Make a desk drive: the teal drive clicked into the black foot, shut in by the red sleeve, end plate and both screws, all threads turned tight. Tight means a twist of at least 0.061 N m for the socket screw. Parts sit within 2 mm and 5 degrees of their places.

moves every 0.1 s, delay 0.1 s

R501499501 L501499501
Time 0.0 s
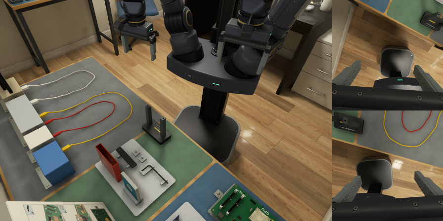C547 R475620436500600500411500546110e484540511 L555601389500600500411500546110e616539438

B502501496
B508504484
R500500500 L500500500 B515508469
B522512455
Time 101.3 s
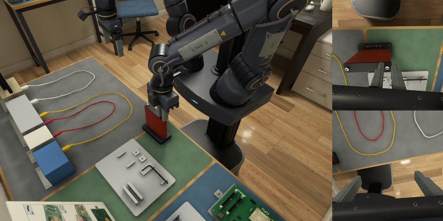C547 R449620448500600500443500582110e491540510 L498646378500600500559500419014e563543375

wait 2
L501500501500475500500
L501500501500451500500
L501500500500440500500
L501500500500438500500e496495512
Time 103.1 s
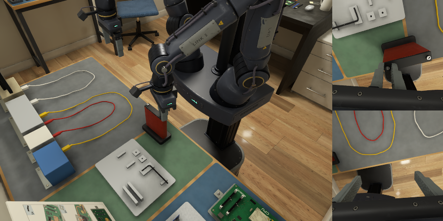C547 R449620448500600500443500582110e491540510 L498646378500600500451500587014e559539389

L501500501500439500500
L501500500500439500500
L501500500500440500500
L501500500500438500500
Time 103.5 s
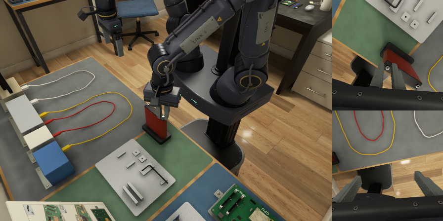C547 R449620448500600500443500582110e491540510 L498646379500600500402500518014e557538396

L501500500500438500500
L501500500500438500500
L501500500500439500500e488501525
L501500500500439500500
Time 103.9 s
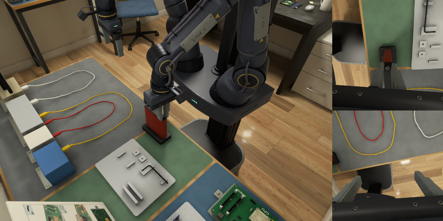C547 R449620448500600500443500582110e491540510 L498646379500600501425500434014e554538403

L501500501499440500500
L501500501499442500486
L502500500500459500500
L501500500500478500500
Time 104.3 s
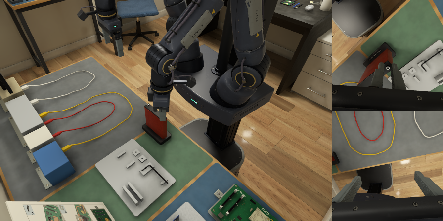C547 R449620448500600500443500582110e491540510 L498646379500600500503500400014e548539415

L501500500500491500500
hold
hold
hold
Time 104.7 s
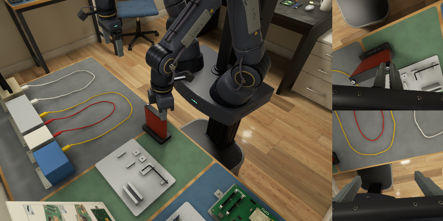C547 R449620448500600500443500582110e491540510 L498646379500600500523500403007e547539417

hold
L501501500500525500500
L501502500500550500500
L501502500501561500500
L501503500501562500500
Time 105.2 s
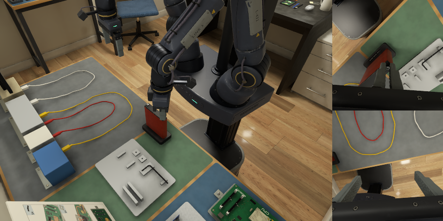C547 R449620448500600500443500582110e491540510 L498646379500600500479500402007e549538413

L501504500500563500500
L501504500500562500500
L501504500500563500500
L501504500500563500500
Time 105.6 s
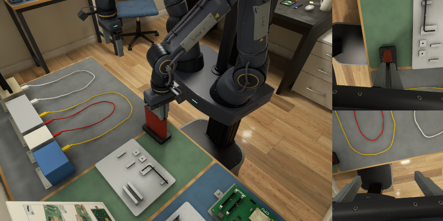C547 R449620448500600500443500582110e491540510 L498646379500600500411500455007e554538402

L501504500500562500500
L501504500500563500500
L500504500500562500500
L500504500500561500500
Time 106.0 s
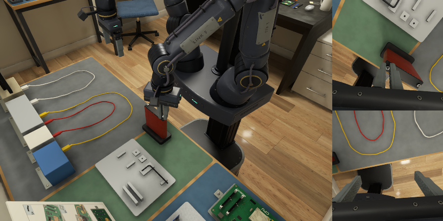C547 R449620448500600500443500582110e491540510 L498646379500600500409500542007e557538394

L500504500500562500500
L500504500500562500500
L501504500500563500500
L501504501500563500500
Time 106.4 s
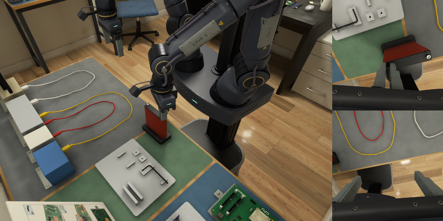C547 R449620448500600500443500582110e491540510 L498646378500600500474500597008e559539388

L502504500500563500500
L502504500500563500500
L501504500500563500500
L501504500500562500500
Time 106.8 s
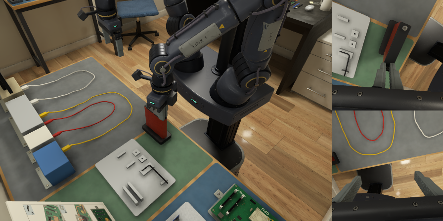C547 R449620448500600500443500582110e491540510 L498646379500600500559500580008e561540384

L501504500500563500500
L501504499500563500500
L501504500500562500500e499504493
L500504500500563500500
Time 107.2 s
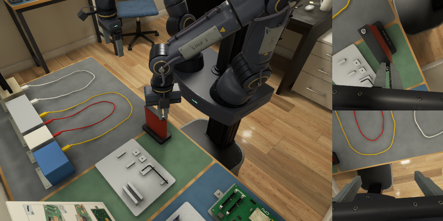C547 R449620448500600500443500582110e491540510 L498646379500600500600500505007e562542379

L500504500500564500500
L500504500500559500511
L501502501500543500500
L501501501500524500500
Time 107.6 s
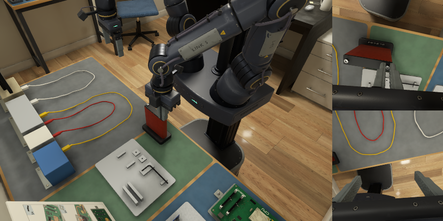C547 R449620448500600500443500582110e491540510 L498646378500600500569500428007e563543376

L501500501500510500500
hold
hold
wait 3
L501486501
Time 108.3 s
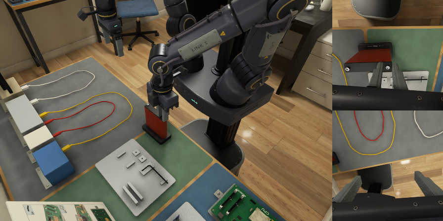C547 R449620448500600500443500582110e491540510 L498646379500600500559500419019e563544375

L501470500
L501458500
L501456501
L501461501
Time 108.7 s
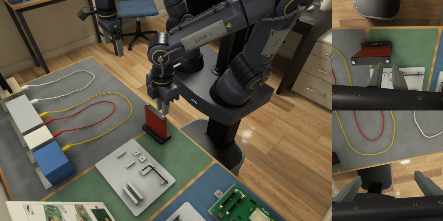C547 R449620448500600500443500582110e492540510 L498635378500600500559500419019e568542378

L501469500
L501482500
hold
hold
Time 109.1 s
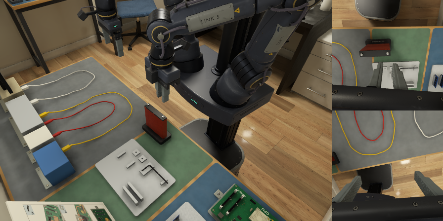C547 R449620448500600500443500582110e491540510 L498622378500600500559500419019e573541380

hold
hold
hold
hold
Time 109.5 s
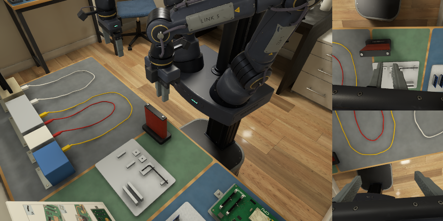C547 R449620448500600500443500582110e491540510 L498622379500600500559500419019e573541380

hold
hold
hold
hold
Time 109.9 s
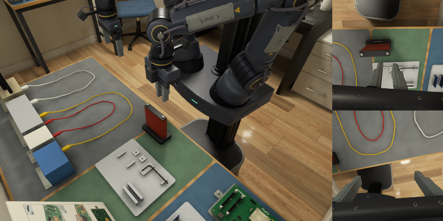C547 R449620448500600500443500582110e491540510 L498622378500600500559500419019e573541380

done
